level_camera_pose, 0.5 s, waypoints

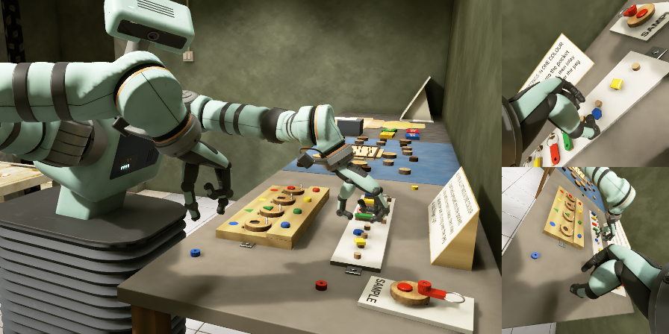R -61 204 592, 0 100 0, 78 0 63, 18, tips 13 18 105, 13 61 106, 5 36 63. L 209 285 760, -1 100 0, -92 -1 38, 17, tips 14 -19 90, 14 -60 91, 5 -37 63. Base. Camera 1118, 0 23 97, 100 -1 0
R485551398500600500578500563018t500500500i500500500m500500500 L552571440499600500408499538017t500500500i500500500m500500500 B500500500

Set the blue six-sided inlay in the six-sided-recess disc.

Rm500500499 L552576440500600500408500539017 B500499500
